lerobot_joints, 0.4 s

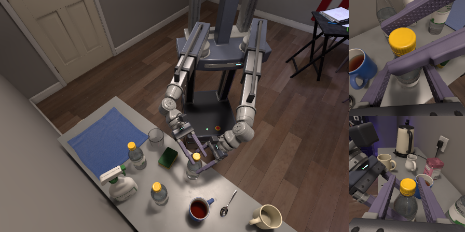R joints 23 82 82 66 -53 105, 768 -290 214, 84 44 -32, 46 -89 0, 46. L joints -24 151 172 42 -61 118, 763 -294 137, 21 -73 -65, -96 -27 0, 61. Torso joints 602. Camera 1026 -389 868, -58 3 -81, 8 100 -2
{"right_j1.pos": 23.3, "right_j2.pos": 82.1, "right_j3.pos": 82.1, "right_j4.pos": 66.3, "right_j5.pos": -53.4, "right_j6.pos": 104.8, "right_grip.pos": 57, "left_j1.pos": -23.5, "left_j2.pos": 151.4, "left_j3.pos": 172.1, "left_j4.pos": 42.3, "left_j5.pos": -61.1, "left_j6.pos": 118.2, "left_grip.pos": 76, "t1.pos": 602.0}

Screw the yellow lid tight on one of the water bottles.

{"right_j1.pos": 26.4, "right_j2.pos": 110.8, "right_j3.pos": 110.8, "right_j4.pos": 70.0, "right_j5.pos": -72.2, "right_j6.pos": 96.4, "right_grip.pos": 57, "left_j1.pos": -23.6, "left_j2.pos": 151.3, "left_j3.pos": 171.9, "left_j4.pos": 42.3, "left_j5.pos": -61.0, "left_j6.pos": 118.0, "left_grip.pos": 65, "t1.pos": 602.0}
